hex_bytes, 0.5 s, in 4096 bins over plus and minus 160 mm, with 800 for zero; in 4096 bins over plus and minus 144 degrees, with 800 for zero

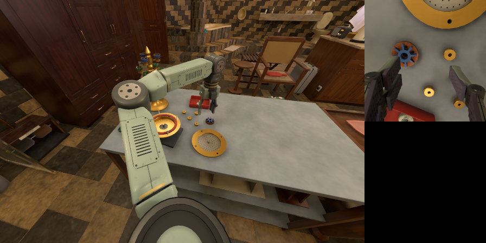R 132 424 529, 0 100 -1, -95 -1 -31, 66. Base. Head -3 44. Camera 525, 0 69 72, 100 0 0

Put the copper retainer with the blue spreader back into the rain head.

7EE6459DB800800800737800800800800800
